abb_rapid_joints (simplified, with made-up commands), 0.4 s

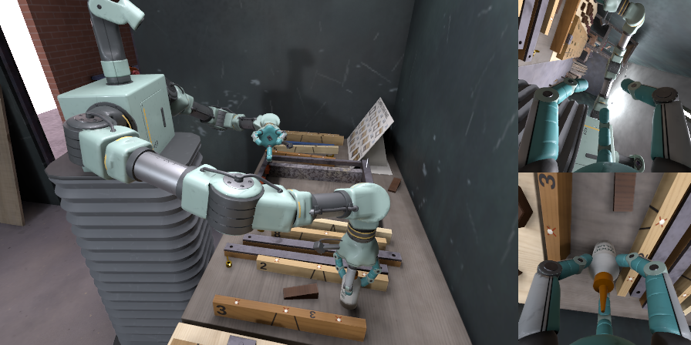R joints 80 30 -92 53 -121 94 113, 632 -292 81, 0 0 -100, 47 88 0, 38, tips 0 -28 146, 23 13 146, -22 12 146. L joints 34 52 -41 106 -52 62 -38, 430 108 271, -1 -100 1, 87 0 50, 56, tips 0 36 147, 31 -18 147, -31 -18 147. Torso joints 431. Base. Camera 436 -794 663, -4 88 -48, 100 3 -3
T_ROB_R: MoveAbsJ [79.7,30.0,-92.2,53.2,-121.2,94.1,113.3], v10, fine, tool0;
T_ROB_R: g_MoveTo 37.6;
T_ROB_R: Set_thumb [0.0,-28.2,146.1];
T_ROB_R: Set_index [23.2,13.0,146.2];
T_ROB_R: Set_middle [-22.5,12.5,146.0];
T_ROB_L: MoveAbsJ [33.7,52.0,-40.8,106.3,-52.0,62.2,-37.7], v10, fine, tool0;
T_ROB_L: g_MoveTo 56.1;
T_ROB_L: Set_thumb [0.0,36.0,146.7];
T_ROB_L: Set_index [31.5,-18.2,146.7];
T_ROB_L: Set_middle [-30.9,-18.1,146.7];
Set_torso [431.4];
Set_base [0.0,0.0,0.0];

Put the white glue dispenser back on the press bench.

T_ROB_R: MoveAbsJ [79.6,30.3,-92.2,53.7,-121.3,94.0,113.5], v10, fine, tool0;
T_ROB_R: g_MoveTo 23.1;
T_ROB_R: Set_thumb [0.0,-11.9,140.0];
T_ROB_R: Set_index [4.1,0.6,137.1];
T_ROB_R: Set_middle [-4.4,0.8,137.0];
T_ROB_L: MoveAbsJ [33.7,52.0,-40.8,106.3,-52.0,62.1,-37.6], v10, fine, tool0;
T_ROB_L: g_MoveTo 56.4;
T_ROB_L: Set_thumb [0.0,36.1,146.7];
T_ROB_L: Set_index [32.3,-18.4,146.7];
T_ROB_L: Set_middle [-31.7,-18.4,146.6];
Set_base [-0.1,0.1,0.0];
